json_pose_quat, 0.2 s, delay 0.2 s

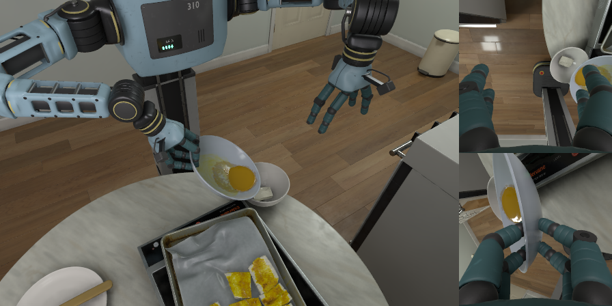R 381 -114 182, 21 49 -85, -34 -77 -53, 0, tips 18 -5 130, 19 9 129, -19 9 130, -19 -6 130. L 536 192 307, 0 0 -100, 0 -100 0, 112, tips 19 66 131, 19 -66 131, -19 -66 131, -19 66 131. Camera 868 -299 719, -60 36 -71, 51 86 0
{"right": {"position": [0.381, -0.114, 0.182], "rotation": [0.272, -0.940, 0.198, -0.057], "gripper": 0.000, "thumb": [0.018, -0.005, 0.130], "index": [0.019, 0.009, 0.129], "middle": [-0.019, 0.009, 0.130], "ring": [-0.019, -0.006, 0.130]}, "left": {"position": [0.536, 0.192, 0.307], "rotation": [0.000, -1.000, 0.000, 0.001], "gripper": 0.112, "thumb": [0.019, 0.066, 0.131], "index": [0.019, -0.066, 0.131], "middle": [-0.019, -0.066, 0.131], "ring": [-0.019, 0.066, 0.131]}}

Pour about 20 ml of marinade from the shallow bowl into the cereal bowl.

{"right": {"position": [0.384, -0.105, 0.200], "rotation": [0.236, -0.950, 0.200, -0.048], "thumb": [0.019, 0.020, 0.113], "index": [0.019, -0.024, 0.107], "middle": [-0.019, -0.028, 0.104], "ring": [-0.019, 0.030, 0.099]}, "left": {"rotation": [0.000, -1.000, 0.000, 0.000]}}
